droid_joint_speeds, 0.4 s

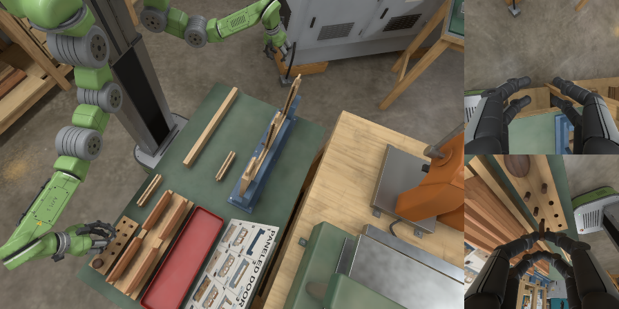R joints 72 17 56 26 135 158 -110, 306 -603 114, 25 39 -88, -91 41 -8, 4, tips 18 -9 147, 18 11 147, -18 6 146, -18 -5 146. L joints 21 -23 80 64 127 127 -71, 496 389 170, 26 25 -93, 97 -7 25, 34, tips 19 25 146, 18 -25 146, -18 -26 147, -18 25 147. Torso joints 669. Base. Camera 712 -497 972, -19 38 -91, 88 47 1

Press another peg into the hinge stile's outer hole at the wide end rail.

[-0.27, -0.44, 0.32, 0.57, 0.20, -0.13, -0.01, 1.00, 0.000, 0.000, 0.000, 0.000, 0.000, 0.000, 0.000, 0.000, 0.000, 0.000, 0.000, 0.000, 0.00, 0.00, 0.00, 0.00, 0.00, 0.00, 0.00, 0.73, 0.000, 0.000, 0.000, 0.000, 0.000, 0.000, 0.000, 0.000, 0.000, 0.000, 0.000, 0.000, 0.000, 0.000, 0.000, 0.000]
